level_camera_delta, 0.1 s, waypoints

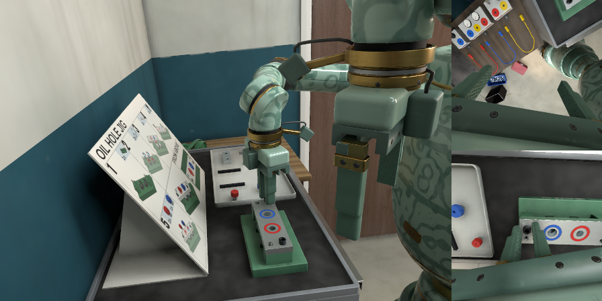R 59 355 582, -1 100 0, 34 0 -94, 19. L 137 184 285, -1 100 0, 65 0 76, 110. Base. Camera 1388, -3 39 92, 100 9 0

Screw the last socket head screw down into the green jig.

R500500500501422500500 L500500500 B500500500
